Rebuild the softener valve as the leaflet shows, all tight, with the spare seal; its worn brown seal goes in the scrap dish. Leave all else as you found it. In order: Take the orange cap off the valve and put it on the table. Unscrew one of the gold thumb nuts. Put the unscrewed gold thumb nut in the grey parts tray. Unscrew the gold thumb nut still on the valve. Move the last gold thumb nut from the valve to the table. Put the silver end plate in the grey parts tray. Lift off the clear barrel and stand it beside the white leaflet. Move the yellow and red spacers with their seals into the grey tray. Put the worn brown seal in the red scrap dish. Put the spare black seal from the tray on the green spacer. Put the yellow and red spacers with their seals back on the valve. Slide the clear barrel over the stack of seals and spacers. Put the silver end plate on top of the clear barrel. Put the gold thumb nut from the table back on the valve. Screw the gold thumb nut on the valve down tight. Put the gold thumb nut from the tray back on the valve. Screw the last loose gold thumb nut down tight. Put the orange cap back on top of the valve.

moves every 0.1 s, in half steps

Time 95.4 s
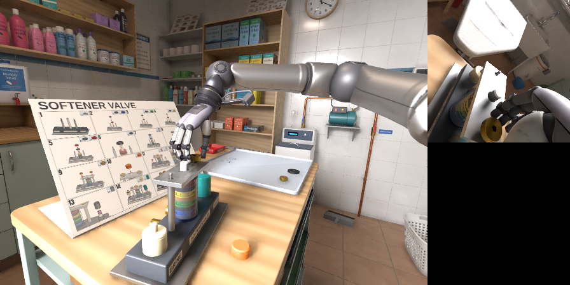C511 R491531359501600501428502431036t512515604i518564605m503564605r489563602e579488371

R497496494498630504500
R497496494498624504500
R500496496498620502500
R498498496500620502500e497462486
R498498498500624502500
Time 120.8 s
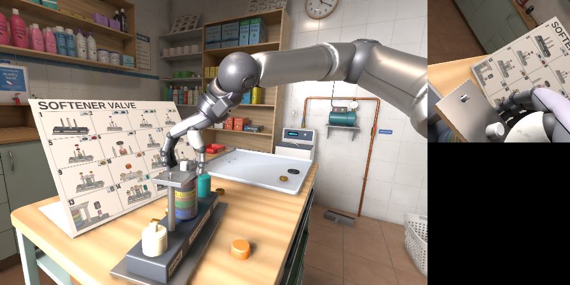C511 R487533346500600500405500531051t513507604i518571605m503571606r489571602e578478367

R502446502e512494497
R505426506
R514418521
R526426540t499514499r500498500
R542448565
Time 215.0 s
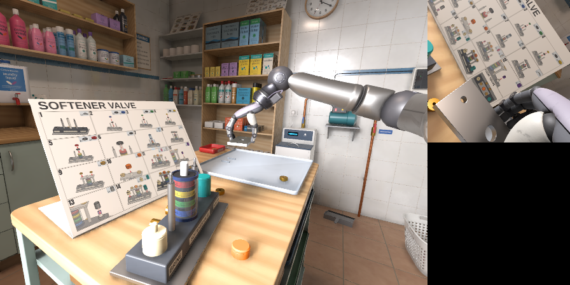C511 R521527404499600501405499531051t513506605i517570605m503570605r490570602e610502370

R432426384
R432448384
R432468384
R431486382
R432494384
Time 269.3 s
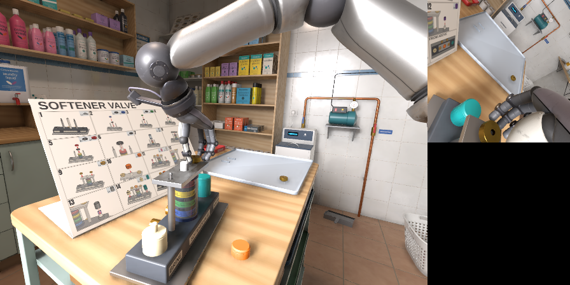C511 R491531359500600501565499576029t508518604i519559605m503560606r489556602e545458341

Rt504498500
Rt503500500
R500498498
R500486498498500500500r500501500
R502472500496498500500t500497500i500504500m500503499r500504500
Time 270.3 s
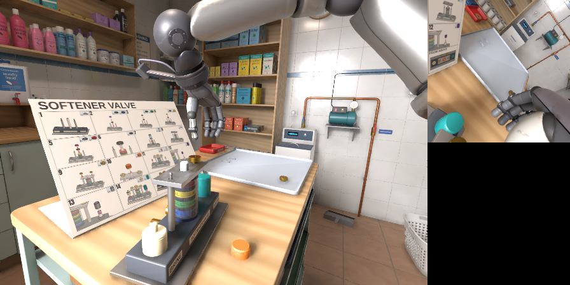C511 R496518363500600499549501587040t512513604i518566606m503566605r489565602e555453343

R572480562500418500500e643496556
R580494565500408500500e660520566
R582498565500404500500e674562585
R582500565500404502500e679614599
R580500565500404502500e674672601
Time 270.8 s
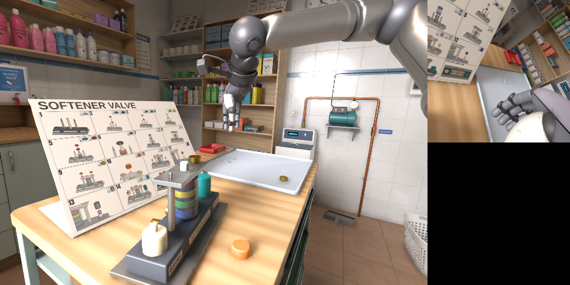C511 R512516377500600499486501599040t512513604i518566606m503566605r489565602e588460358

R580502567500404502500e652714583
R578502567502404500500e620742558
R578502567502404500500
R580506569502404500500e554692501
R582512569502404500500e545640482
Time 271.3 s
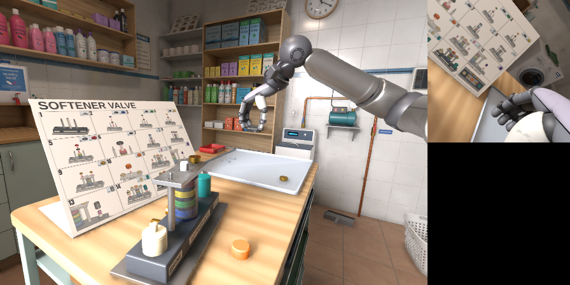C511 R529517392499600499426501567040t512513604i518566606m503566605r489565602e612504369

R584524569502404500500e536590477
R585544571502404500500e534558475
R584566569502402500500e532530477
R582584569502402502500
R580596569502402502500
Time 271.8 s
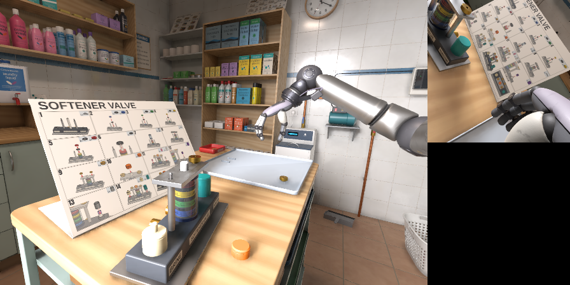C511 R545527405500600499401500511040t512513604i518566606m503566605r489565602e618517364

R578600569502404502500
R576602566502406500500
R569600558502416500500
R559596549502430500500
R543578534502452502500
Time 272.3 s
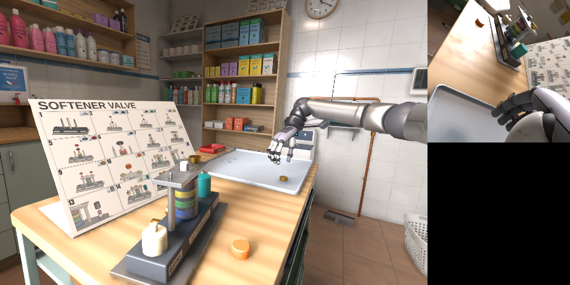C511 R561550419500600498415499447040t512513604i518566606m503566605r489565602e613509368

R528558524502470502500
R513534511502484500500
hold
hold
R500500498502500500500
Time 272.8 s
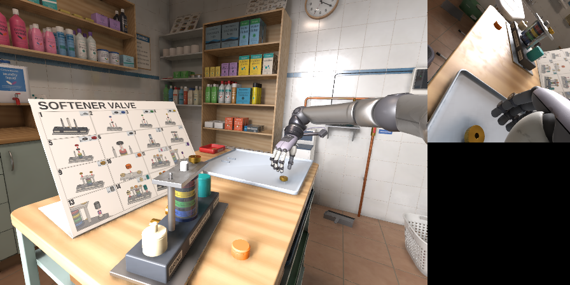C511 R563556421500600499421499438040t512513604i518566606m503566605r489565602e608504371

hold
hold
hold
R498508496
R498520496
R498532496
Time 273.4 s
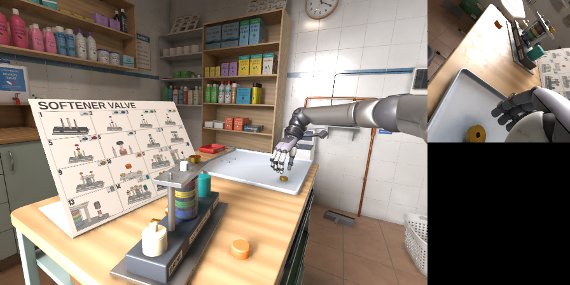C511 R563557421500600499421499439040t512513604i518566606m503566605r489565602e608505371

R498538498
R500536498
R500528498
R500516498
hold
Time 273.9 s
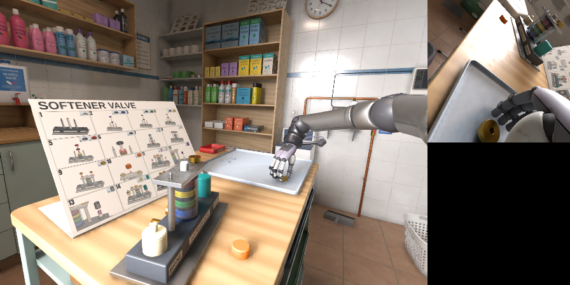C511 R563564421500600499421499439040t512513604i518566606m503566605r489565602e606505371

hold
Rt500505500i500495500m500496500r500496500
Rt500506500i500494500m500495500
Ri500494500m500495500r500496500
Rt500504500i500493500m500495500r500496500
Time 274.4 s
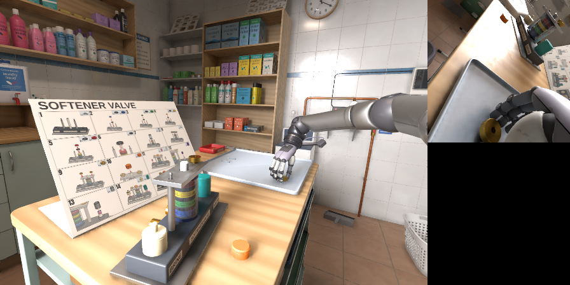C511 R563564421500600499421499439030t512518604i518561606m503561605r489562602e606505371

Rt500504500i500493500m500495500r500496500
Ri500493500m500495500r500496500
Rt500504500i500493499m500495500r500496500
Rt500499500i500498499m500495500r500496500
Rm500495500r500496500
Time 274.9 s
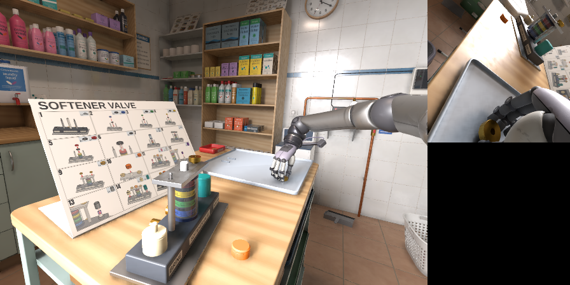C511 R563564421500600499421499439021t512520605i518554606m503554605r489556602e606505371

Rm500495500r500496500
Rt501505499i500497499m500500499r500493500
Rt501511498i500495499m500499499
Rt501513498i499494499
Rm501497499
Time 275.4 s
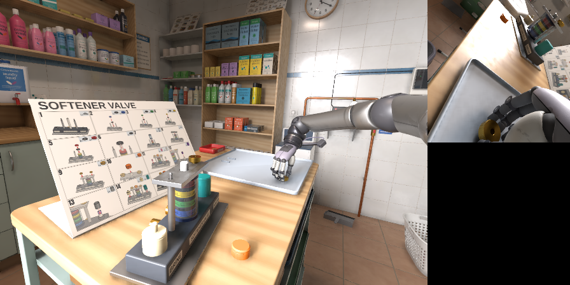C511 R563564421500600499421499439020t512521604i518554605m503553605r489548602e606505371

Ri499492498r500499500
Rm501496498
Rt501511497
hold
hold
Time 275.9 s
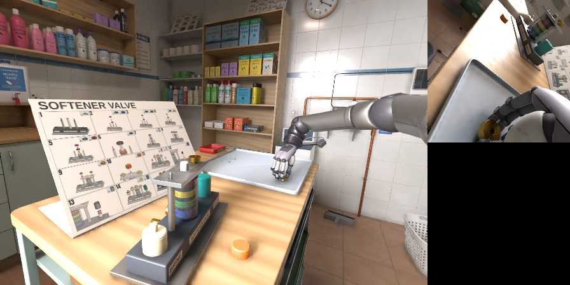C511 R563564421500600499421499439019t512521605i517554606m504552605r489547602e606505371

R500486496t501512497i500491497m500496499
R497470494
R489446485502498500500
R478426474502494500500t501513497
R460412453500492500500
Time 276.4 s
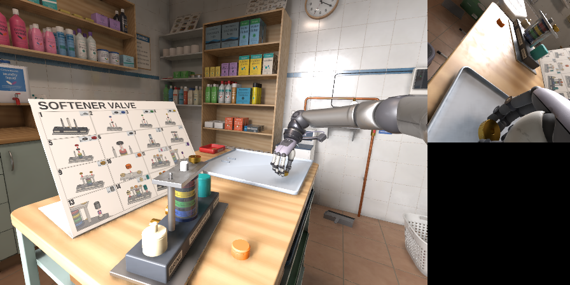C511 R562558420500600500422500438019t512521604i518554605m504552605r489547602e609506370

R442404437500490500500
R427402418500488500500i499491497
R418400409500484500500t501514496
R413402401500484500500i499490497
R411402399500484500500
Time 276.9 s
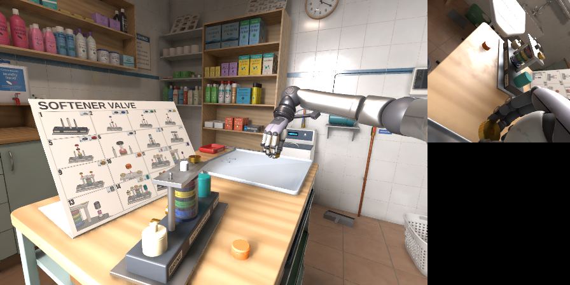C511 R547538404500600500428500431019t512522604i518553605m504552605r489547602e611506369

R411402397498484500500
R409404400498484500500
R409416398498484500500
R409432400500484500500
R409456398498482500500
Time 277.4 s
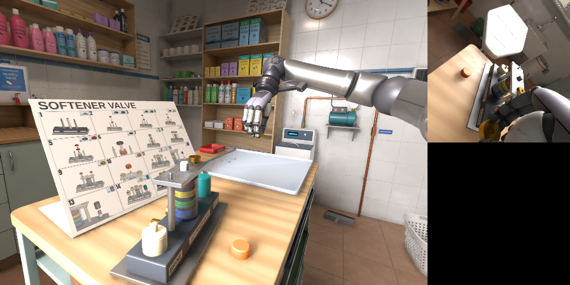C511 R529520384501600500436501423019t512522604i518554606m504552605r489547602e604494371

R409476400498482502500
R409490400498484502500
R409496400500484502500
R409500400500484500500
R409500398500484500500
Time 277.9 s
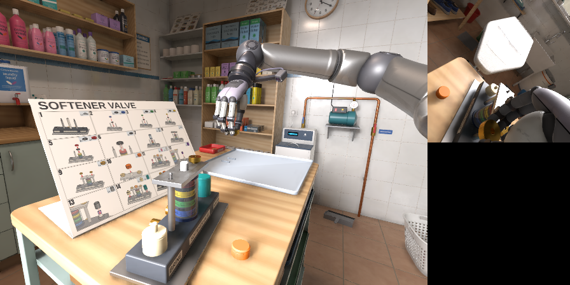C511 R510516363501600500446501416019t512522604i518554606m504552606r489547602e591482370

R409500400498484502500
R409500400498484502500
R411504403498484502500
R414510407500486502500
R425528418500488502500
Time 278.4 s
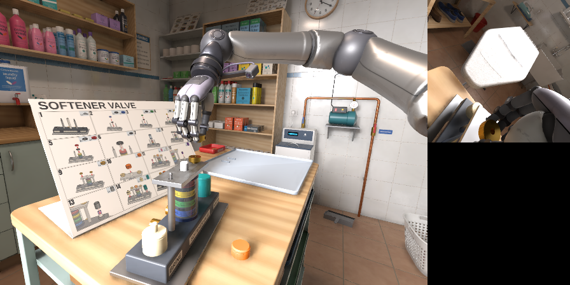C511 R492517343501600500456500410019t512522604i518554606m504552606r489547602e573473367

R440542433500490502500
R460548455
R477542472498496502500
R489526487
hold
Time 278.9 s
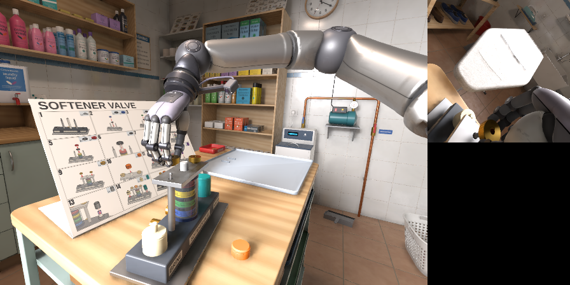C511 R483525334500600500460500408019t512522604i518554606m504552606r489547602e562474365

R500504496
hold
hold
R500498498
Re499512506
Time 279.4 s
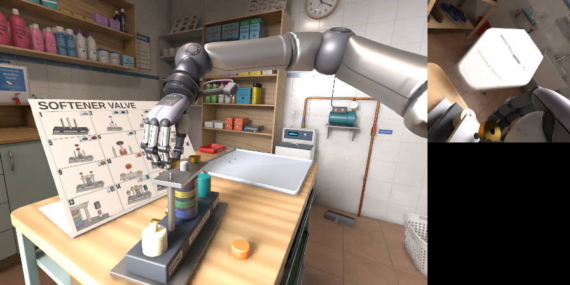C511 R483526334500600499460499408019t512522604i518554606m504552606r489547602e562474365

Re499528514
Re500544522
Re498554524
Re496556522
Re496554518
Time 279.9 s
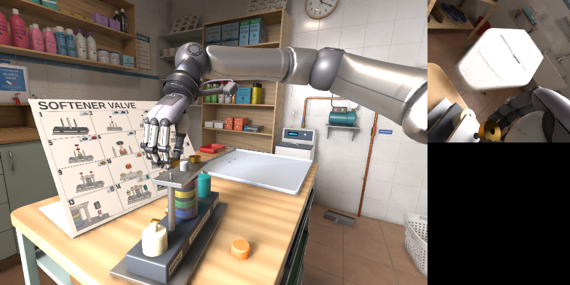C511 R483526334500600499460499408019t512522604i518554606m504552606r489547602e562482369

Re495546514
hold
hold
hold
hold
R502504496502500500500
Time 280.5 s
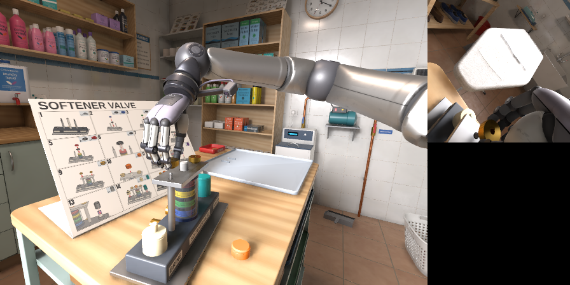C511 R483526334500600499460499408019t512522604i518554606m504552606r489547602e562488370

R501510494
R499514494
R500516496
R500516498
R500514498500506500500
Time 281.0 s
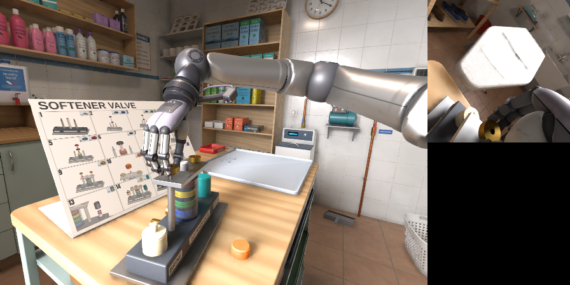C511 R483529334500600500460500408019t512522604i518554606m504552606r489547602e562489371

R500508498502542500500
R500504498502582500500
R500500498502612500500e562464503
R500500498500622502500
R498498500498618502500
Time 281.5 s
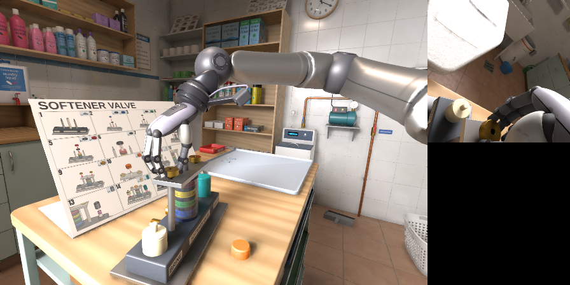C511 R483530334501600501414501448019t511522604i518554605m504553606r489547602e570484371

R498498500498614502500e522440478
R500500500500612502500t503513497m500495498
R500500500500614502500
R500500500500620502500e462432453
R500500500500628502500
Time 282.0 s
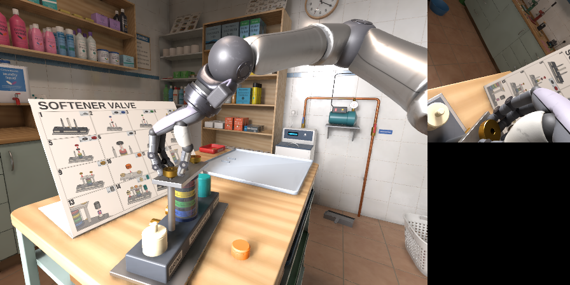C511 R483530334501600500404501527019t512522604i518554606m503552605r489547602e571470365

R500500500500632502500
R500500500502634502500e411446424
R500498500502636502500
R500500500502636500500
R502500500502634500500e409490426
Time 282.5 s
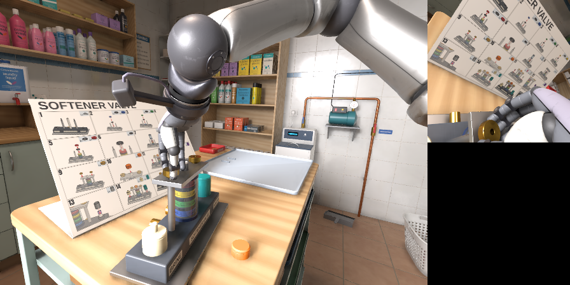C511 R483530335500600500467500594019t512521605i518553605m503552605r489547602e554459350

R502500498502626500500t501511498i500493498m500498499
R502500498502590502500t501504499i500498499m500499499
R502500498500550502500t500499500i500501500m500501500r500501500
Rt501498500i500503500m500502500r500503500
R502500498500504500500t501497500i500504500m500503500r500504500
